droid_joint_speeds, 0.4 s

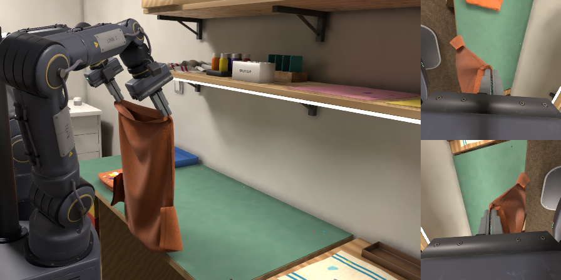R joints -23 -13 15 104 -31 76 -53, 349 -159 435, 50 0 -87, -87 0 -50, 2. L joints -14 -13 23 104 -28 75 -54, 349 153 435, 50 0 -87, 87 0 50, 2. Torso joints 522. Base. Camera -155 -1041 615, 58 78 -24, 81 -59 4

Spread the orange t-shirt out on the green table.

[0.07, 0.24, -0.09, -0.18, -0.06, -0.12, -0.09, 1.00, 0.06, 0.26, -0.05, -0.17, -0.10, -0.11, -0.04, 1.00, 0.000, 0.000, 0.000, 0.000]
